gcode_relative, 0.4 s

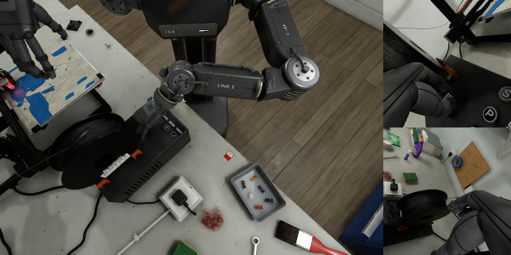R 417 -225 422, 0 0 -100, 100 0 0, 81, tips 13 -10 103, 18 89 104, 3 90 105, -11 90 102, -24 88 86. L 460 -120 146, 20 -19 -96, -51 81 -27, 0, tips 14 -40 102, 17 -52 107, 1 -49 105, -11 -62 102, -23 -67 92. Camera 686 60 715, -36 -7 -93, -2 100 -7

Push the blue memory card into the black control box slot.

T1 G91 G1 X0.2 Y0.3 Z0.0
T2 G91 G1 X0.0 Y0.0 Z0.0 A0.0 B0.0 C0.0 S9.3
T2 M100 (thumb) 2.2 0.4 0.7
T2 M100 (index) 0.1 -4.9 1.0
T2 M100 (middle) -1.5 -8.5 0.4
